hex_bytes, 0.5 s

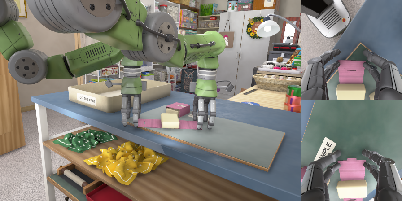R 185 253 696, -1 100 0, -4 0 -100, 51, tips 18 -34 147, 18 33 146, -18 39 147, -18 -39 147. L -60 252 706, 0 100 0, 4 0 100, 56, tips 18 36 147, 18 -36 147, -18 -39 147, -18 39 147. Base. Camera 1117, 1 25 97, 100 -2 0

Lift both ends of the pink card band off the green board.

7FC8007D58008008008CE8008008008008008008007E37FE80081E8058037FA7C08008008008CF8008008008008008008008188068007DE7FB800800800
